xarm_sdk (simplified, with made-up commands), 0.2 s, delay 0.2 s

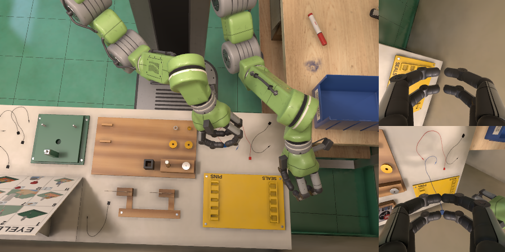R 422 183 179, 39 42 -82, -9 90 42, 0, tips 18 -7 130, 18 7 130, -18 10 130, -18 -9 131. L 545 379 162, 64 24 -73, 68 28 68, 6, tips 18 11 130, 18 -11 130, -18 -11 131, -18 11 131. Base. Camera 595 89 976, -26 -1 -97, -3 100 0
right.set_servo_cartesian([422.0, 182.6, 179.3, 152.7, 22.7, 174.5])
right.set_gripper_position(0)
right.move_thumb(18.4, -7.1, 130.2)
right.move_index(18.4, 6.7, 129.6)
right.move_middle(-18.4, 9.7, 130.5)
right.move_ring(-18.4, -9.2, 130.5)
left.set_servo_cartesian([544.9, 379.0, 162.0, 137.1, 0.8, 111.9])
left.set_gripper_position(41)
left.move_thumb(18.4, 11.1, 130.4)
left.move_index(18.4, -11.0, 130.2)
left.move_middle(-18.4, -10.9, 130.7)
left.move_ring(-18.4, 10.9, 130.7)
base.move(0.0, 0.0, 0.0)

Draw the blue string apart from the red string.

right.set_servo_cartesian([435.9, 201.1, 246.0, 144.5, 27.8, 171.5])
right.move_thumb(18.4, -6.3, 129.8)
right.move_index(18.4, 5.2, 129.5)
right.move_middle(-18.4, 6.8, 129.3)
right.move_ring(-18.4, -6.3, 129.4)
left.set_servo_cartesian([544.0, 379.1, 161.7, 137.1, 0.8, 111.9])
left.set_gripper_position(39)
left.move_thumb(18.4, 11.3, 129.8)
left.move_index(18.4, -11.2, 130.3)
left.move_middle(-18.4, -11.5, 130.7)
left.move_ring(-18.4, 11.5, 130.7)
base.move(0.1, 0.0, 0.0)
